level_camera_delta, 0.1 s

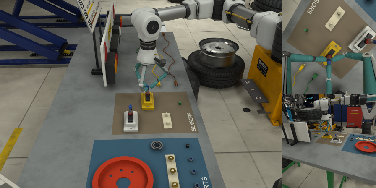R 22 602 891, 0 100 0, -99 0 -17, 16, tips 0 -14 167, 12 7 167, -12 7 168. Base. Camera 652, -1 56 83, 100 1 0

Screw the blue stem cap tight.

R500500500500500500499t500501500i499499500m501500500 B500500500
